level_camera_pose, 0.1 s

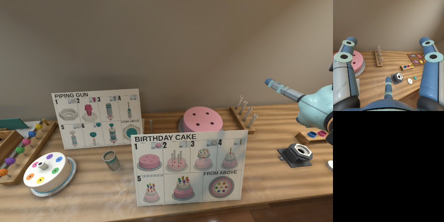R 354 201 290, 35 24 90, 91 13 -39, 142, tips 0 -82 147, 71 41 147, -71 41 147. Base. Head -6 42. Camera 1445, 0 68 74, 100 0 0
R589550323535524590591513461142t500500500i500500500m500500500 B500500500 E500500

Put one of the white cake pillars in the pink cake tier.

R588550322535524590591513461142 B522488500
